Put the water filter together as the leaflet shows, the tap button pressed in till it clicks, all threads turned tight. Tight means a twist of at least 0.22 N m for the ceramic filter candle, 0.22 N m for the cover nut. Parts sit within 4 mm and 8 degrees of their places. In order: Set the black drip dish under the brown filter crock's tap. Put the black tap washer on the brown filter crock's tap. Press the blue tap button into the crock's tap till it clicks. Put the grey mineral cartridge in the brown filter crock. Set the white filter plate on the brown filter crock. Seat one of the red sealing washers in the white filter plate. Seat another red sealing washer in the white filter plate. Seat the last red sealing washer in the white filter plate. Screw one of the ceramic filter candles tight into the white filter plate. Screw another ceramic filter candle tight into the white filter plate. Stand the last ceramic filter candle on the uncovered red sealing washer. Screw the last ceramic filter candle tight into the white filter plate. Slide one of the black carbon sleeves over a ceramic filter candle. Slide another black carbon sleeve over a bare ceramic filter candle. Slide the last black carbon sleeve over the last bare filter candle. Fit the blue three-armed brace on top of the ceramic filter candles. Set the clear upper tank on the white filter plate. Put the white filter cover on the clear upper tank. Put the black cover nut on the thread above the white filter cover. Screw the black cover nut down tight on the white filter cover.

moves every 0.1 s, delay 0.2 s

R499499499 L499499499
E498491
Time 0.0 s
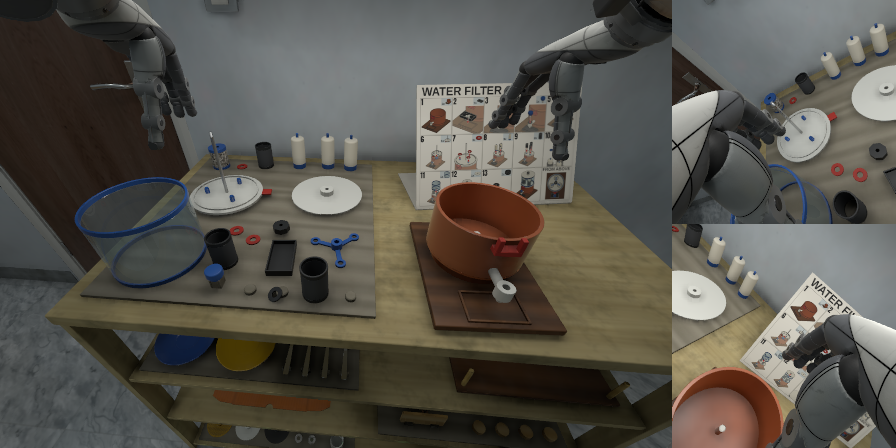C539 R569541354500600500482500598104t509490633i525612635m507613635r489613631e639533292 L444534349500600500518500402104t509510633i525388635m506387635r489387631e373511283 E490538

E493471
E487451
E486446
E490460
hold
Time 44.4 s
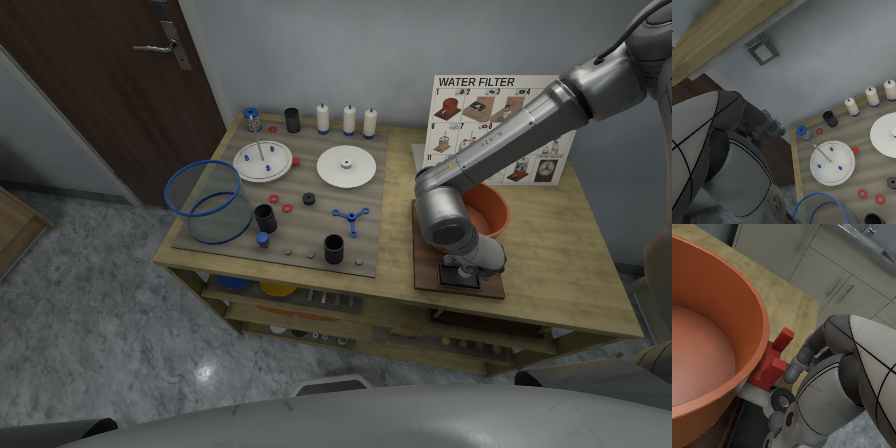C556 R573646322505599509598497479019t516526622i517576624m507547578r489544568e597535334 L453529356500600500510500401104t509510633i525388635m506387635r489387631e378505296 E494555

R500489499t500499500
R500479499
R500473498r500500501
R500481499
hold
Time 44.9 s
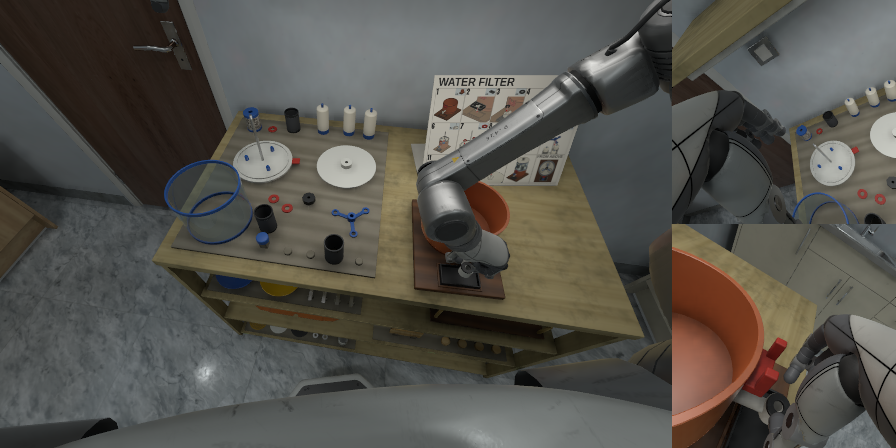C556 R574642322505599509598497479020t515525622i517576624m507547580r489543571e599531332 L453529356500600500510500401104t509510633i525388635m506387635r489387631e378505296 E494556

hold
R500500499
hold
hold
hold
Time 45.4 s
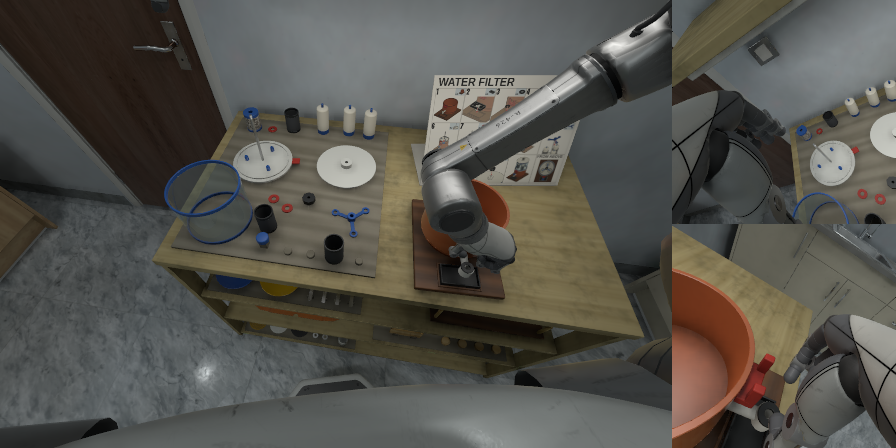C556 R574637322505599509598497479020t515525622i517576624m507547580r489543572e600527331 L453529356500600500510500401104t509510633i525388635m506387635r489387631e378505296 E494556

R500499498
hold
hold
Ri500501500
Rt499497503i500505504m499500505
Rt497488510i502516511m498505524
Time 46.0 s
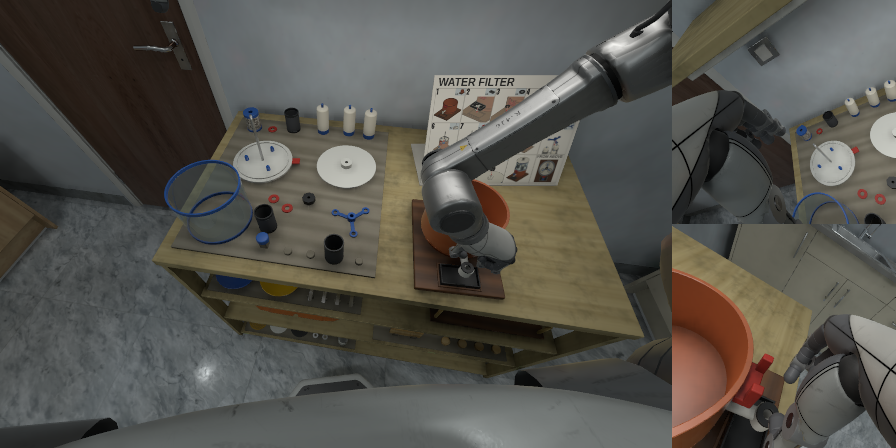C556 R574637322505599509598497479020t515525622i517576624m507547580r489543572e600527331 L453529356500600500510500401104t509510633i525388635m506387635r489387631e378505296 E494555

Rt495475512i504527511m498529547
Rt495472507i507525506m501554547
Rt496477501i505517500m502555529
Ri504508499m501539508
Rm500518501
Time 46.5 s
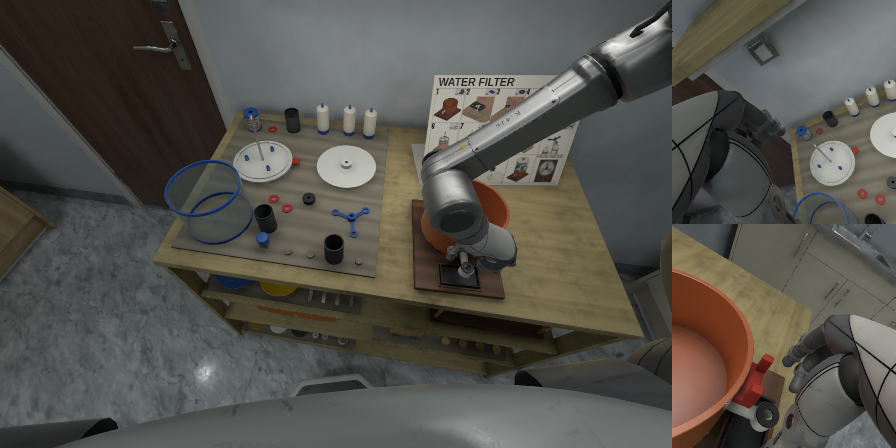C556 R574637322505599509598497479081t510498634i522606636m506585632r489543572e600527331 L453529356500600500510500401104t509510633i525388635m506387635r489387631e378505296 E494555

Rm500508500
R500496499t500503500i501496500m500497500
R499479501500499500500t501507501i500493501m500491500e501482495
R496462505500497500500t501509500i500491500m500488500
R489460514500492500500t502510500i500490500m500489500
